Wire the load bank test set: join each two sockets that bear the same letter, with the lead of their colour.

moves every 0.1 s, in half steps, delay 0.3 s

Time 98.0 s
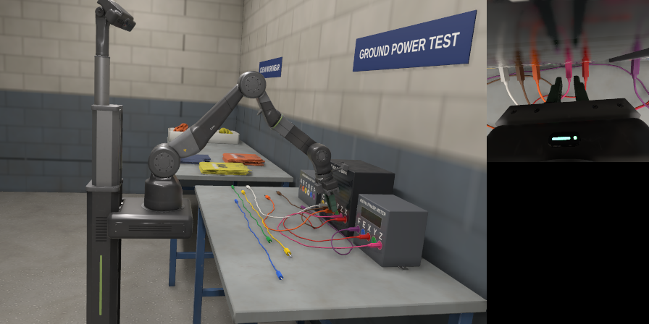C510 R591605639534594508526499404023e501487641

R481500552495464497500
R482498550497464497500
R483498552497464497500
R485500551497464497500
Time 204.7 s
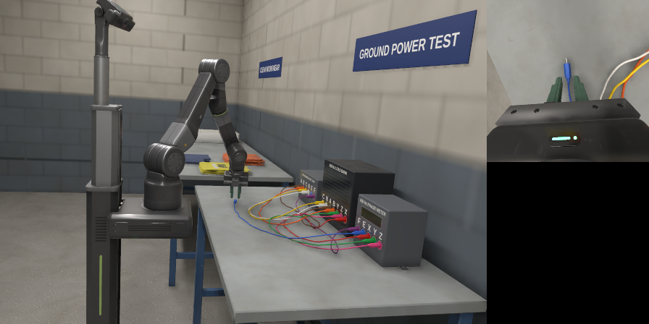C510 R497624719501594534600500495022e468481683

hold
hold
R499498498500500500478
hold
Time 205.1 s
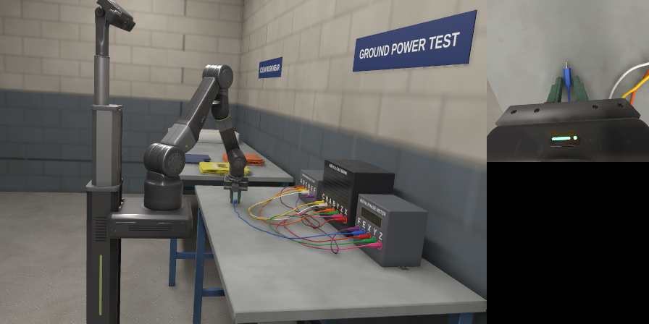C510 R497629720502594534600500495022e470484687

hold
hold
hold
hold
hold
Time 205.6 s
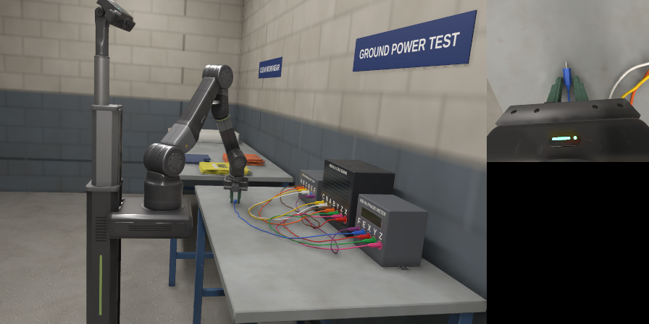C510 R497629720501594534600500495014e470484687

hold
R499474490
R498448482500502500500
R500420479499512498500
R508410485499522498500
R530424490500530500500
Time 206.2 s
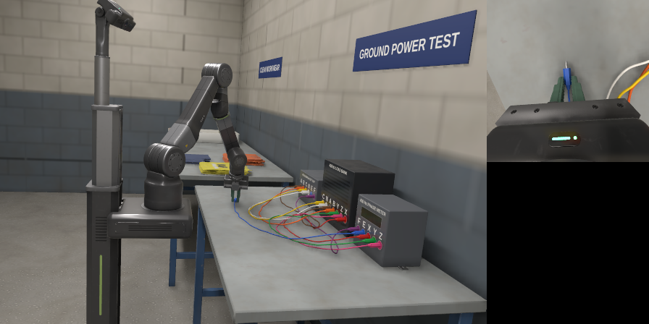C510 R497623719502594534600500494014e468480683

R556450497502536499500
R571470500502538499500
R576480503500538500500
R576488503500538500500
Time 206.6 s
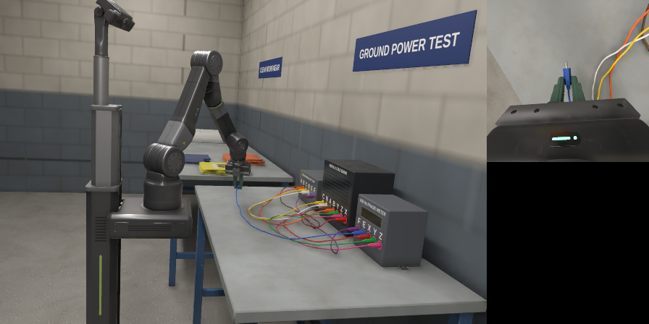C510 R506607717510594533595500470014e460471672

R576494503499538498500
R578496502499538498500
R578496502502538499500
R576498503502538499500
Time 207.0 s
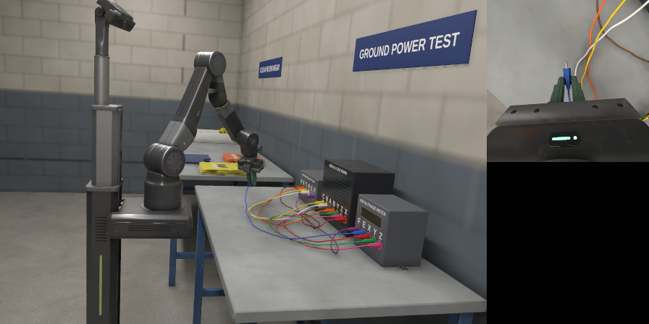C510 R521605717518594529585500448014e464473673

R576498501500538500500
R576500501499538498500
R576500503501538497500
R576502503501538497500
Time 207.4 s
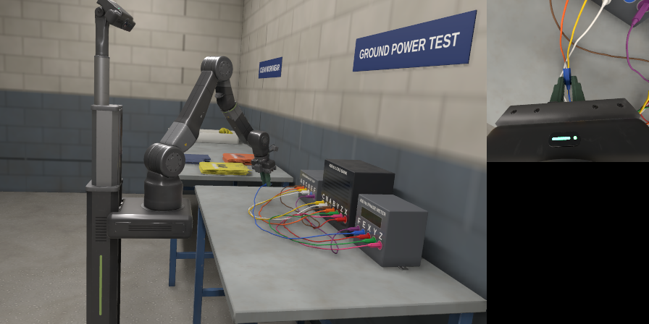C510 R540605718526594522564500423014e472478675

R576504503500538500500
R575508503500538500500
R575512503501536497500
R572518502501530497500
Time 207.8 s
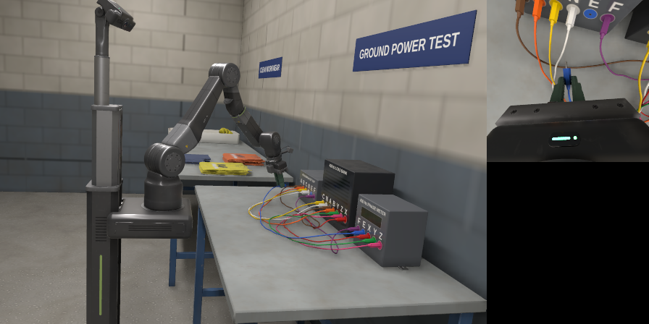C510 R557606719531594514540500408014e480484679

R567524506500524500500
R554526506500514500500
R537526505
R517514501501502497500
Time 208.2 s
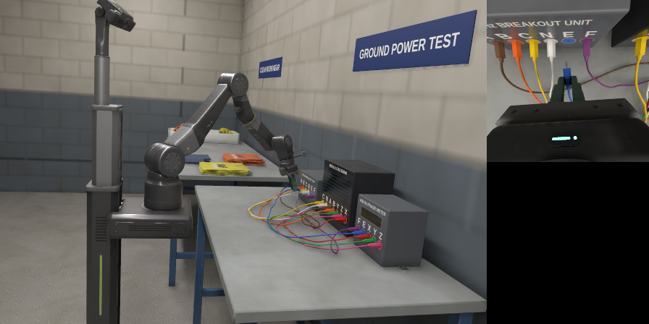C510 R571610720534594507521500402014e489494683

R504504499
hold
hold
R506498500501500502500
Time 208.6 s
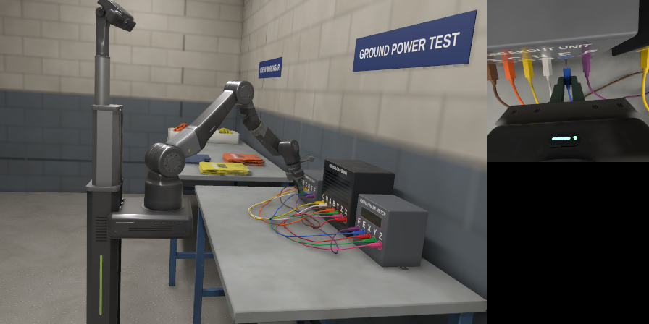C510 R576614720535594506519500402014e493499685

R515498501
R522498503
R524498503
R527496504500500500500
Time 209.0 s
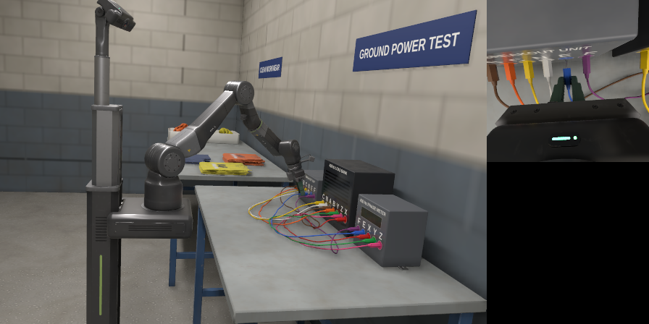C510 R578614721534594507519500402014e494500685

R529496505
R525498505
hold
hold
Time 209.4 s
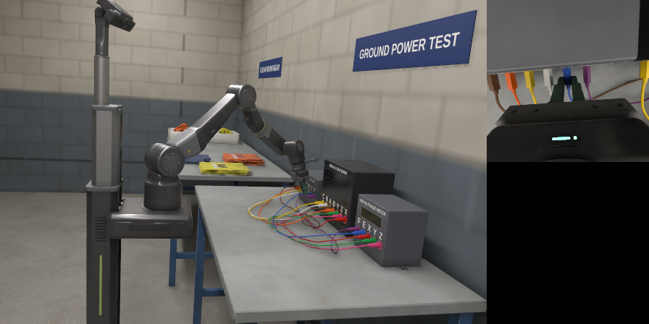C510 R581614721531595505518499402014e497503686

R509496501
R500496500
R497496499
R497496499501500496510
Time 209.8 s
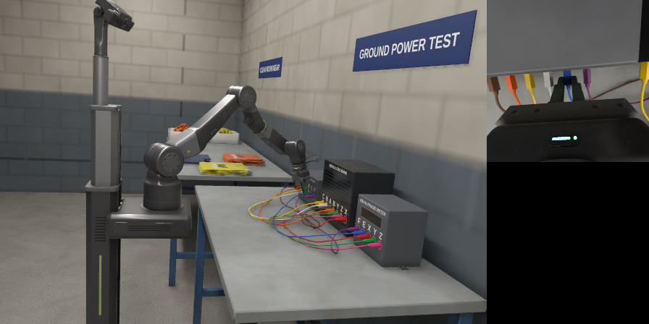C510 R581614721531595506519500402014e497503686

R499496498501500497509
hold
hold
hold
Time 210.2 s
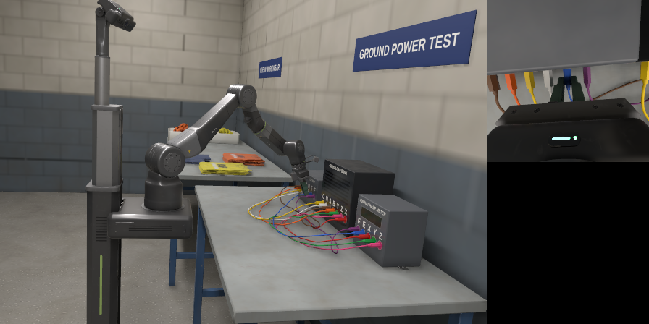C510 R581614721533594506519500402014e496502685

hold
hold
hold
R490476495
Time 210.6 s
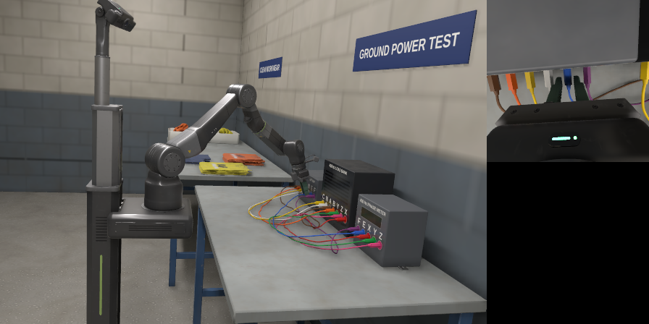C510 R581614721533594507519500402023e496502685

R479452492
R457432491
R439426486500500500540
R425428482500500500540
R419436482500500500540
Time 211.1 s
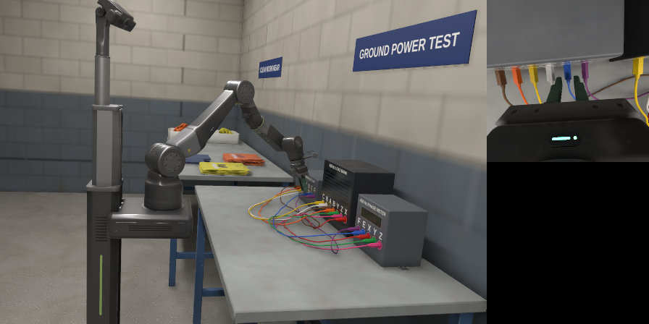C510 R577605721534594507519500402023e491495683

R416440481500500500540
R414442479498500501540
R414444479499500503540
R419446482501500502540
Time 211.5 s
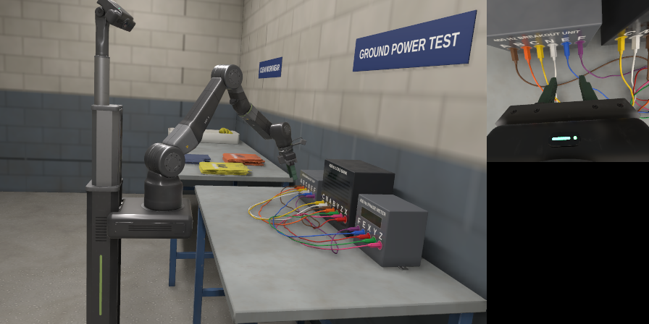C510 R560591717534594507519500402063e476481676

R436458485500500500522
R454472487
R477486493
hold
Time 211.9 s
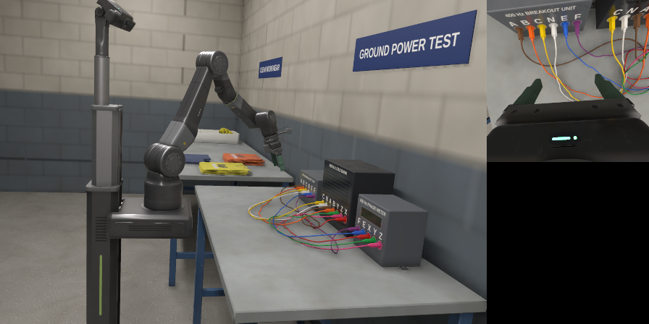C510 R543580714534594507519500402110e462471668

hold
R499498498
hold
hold
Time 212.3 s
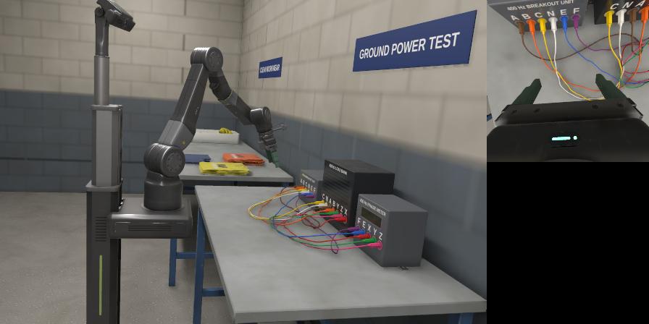C510 R540579713534594506519500402110e460469666

hold
hold
hold
hold
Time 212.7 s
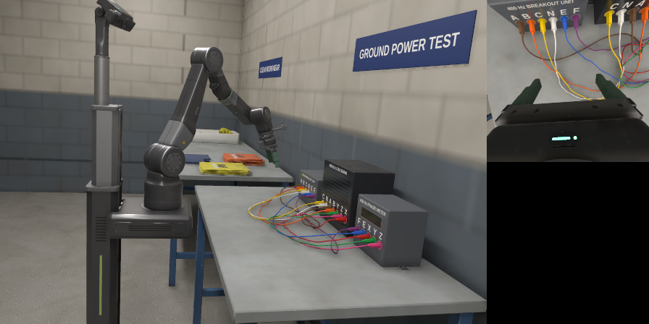C510 R540578713534594506519500402110e460469666

hold
hold
hold
